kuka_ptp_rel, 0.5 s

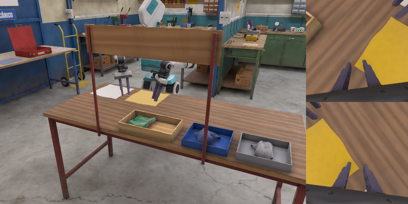R joints 77 -1 -67 44 68 -79 -5, 641 27 860, 19 24 -95, 72 -69 -3, 39. L joints 73 38 -63 62 80 -82 -24, 634 274 860, 20 -24 -95, -69 -72 4, 37. Torso joints 317. Base. Camera 2105 992 1523, -82 -41 -39, -44 90 0

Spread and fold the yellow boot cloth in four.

R: PTP_REL {A1 -0.55, A2 0.17, A3 -0.12, A4 0.36, A5 -0.25, A6 0.36, A7 0.15}
L: PTP_REL {A1 -0.45, A2 -0.19, A3 -0.03, A4 -0.36, A5 -0.18, A6 0.51, A7 -0.26}
